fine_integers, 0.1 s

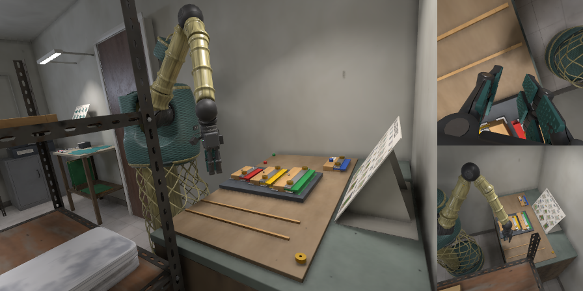R 519 -455 144, 0 0 -100, -60 80 0, 35. Camera 911 -1232 404, -41 89 -19, 91 40 -12
51913,-45511,14429,10012,-29776,-26,3525

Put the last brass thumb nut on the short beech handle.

55571,-48416,14193,13689,-28272,-32,3525
